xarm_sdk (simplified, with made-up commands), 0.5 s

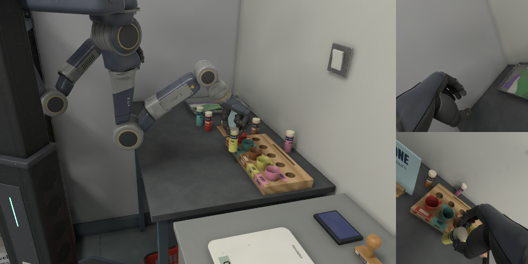R 265 -521 994, 0 -1 -100, 51 -86 1, 24, tips 15 26 124, 24 65 125, 6 65 126, -10 42 56, -22 42 51. L 567 -43 1111, 41 -21 -89, -91 -3 -41, 28, tips 15 -25 125, 21 -68 126, 4 -68 125, -12 -69 121, -27 -71 109. Base. Camera -696 -636 1451, 87 22 -44, 26 -97 3
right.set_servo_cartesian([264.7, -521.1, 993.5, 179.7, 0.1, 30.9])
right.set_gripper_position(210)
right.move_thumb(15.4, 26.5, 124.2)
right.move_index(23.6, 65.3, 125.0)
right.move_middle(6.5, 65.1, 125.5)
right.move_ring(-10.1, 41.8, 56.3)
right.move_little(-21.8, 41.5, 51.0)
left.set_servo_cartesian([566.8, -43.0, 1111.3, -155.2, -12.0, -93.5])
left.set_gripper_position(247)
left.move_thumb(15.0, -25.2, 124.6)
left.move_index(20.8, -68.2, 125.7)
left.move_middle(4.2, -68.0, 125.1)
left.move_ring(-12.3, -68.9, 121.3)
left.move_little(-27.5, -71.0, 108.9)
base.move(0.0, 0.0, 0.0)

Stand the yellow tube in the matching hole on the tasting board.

right.set_servo_cartesian([261.2, -569.1, 1024.7, 179.8, 0.1, 34.4])
right.set_gripper_position(80)
right.move_thumb(16.3, 36.4, 121.7)
right.move_index(22.8, 60.0, 123.6)
right.move_middle(6.3, 58.8, 123.5)
right.move_ring(-10.5, 41.5, 56.8)
right.move_little(-21.2, 41.1, 51.7)
left.set_servo_cartesian([566.8, -43.1, 1111.3, -155.2, -12.0, -93.5])
left.set_gripper_position(250)
left.move_thumb(14.5, -24.7, 124.5)
left.move_index(20.9, -68.5, 126.0)
left.move_middle(4.2, -68.1, 125.1)
left.move_ring(-12.4, -69.3, 121.2)
left.move_little(-27.3, -70.8, 108.7)
base.move(-0.2, -0.1, 0.0)
